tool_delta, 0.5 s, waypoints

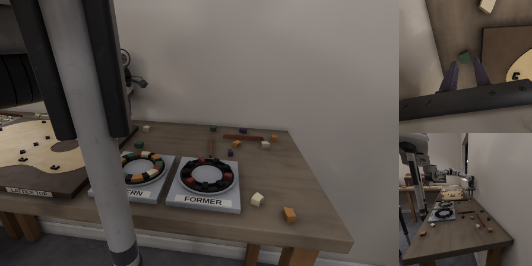R -292 311 807, 0 100 0, 5 0 -100, 30. Base. Camera 1220, 1 44 90, 100 -2 0

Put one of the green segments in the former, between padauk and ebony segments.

R500499521501500503500 B500500500
